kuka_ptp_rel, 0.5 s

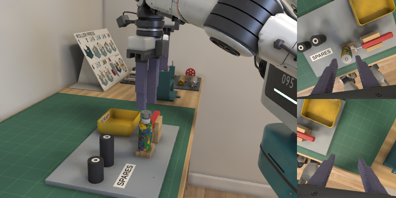R joints -12 119 31 99 -59 100 -157, 378 -410 204, 0 0 -100, 0 -100 0, 60. L joints 118 -13 -95 56 -61 96 -140, 437 -120 165, 0 0 -100, -48 -88 0, 46. Torso joints 222. Camera 450 551 393, -3 -95 -31, -100 1 4

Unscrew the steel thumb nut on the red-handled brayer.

R: PTP_REL {A1 0.06, A2 -0.04, A3 -0.01, A4 0.05, A5 -0.01, A6 0.02, A7 0.03}
L: PTP_REL {A1 -2.93, A2 1.22, A3 -1.57, A4 4.40, A5 -1.93, A6 -3.73, A7 1.47}
